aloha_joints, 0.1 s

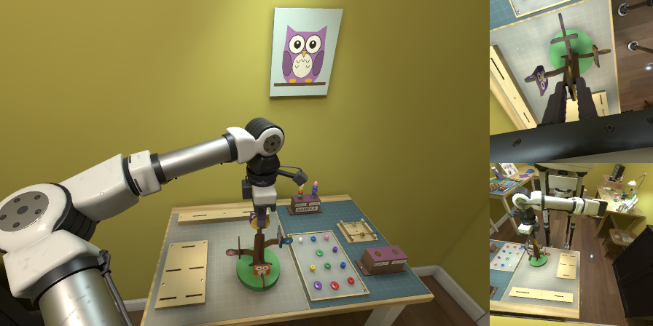R joints -34 107 74 115 67 96 20, 608 -190 219, 0 -1 -100, -97 24 0, 15. Torso joints 593. Base. Camera 256 -29 607, 82 -28 -51, -32 -95 0
[-0.598, 1.875, 1.289, 2.007, 1.176, 1.674, 0.341, 0.14, 0.593, 0.000, 0.000, 0.000]

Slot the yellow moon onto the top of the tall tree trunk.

[-0.597, 1.880, 1.283, 2.001, 1.170, 1.679, 0.343, 0.14, 0.593, 0.000, 0.000, 0.000]
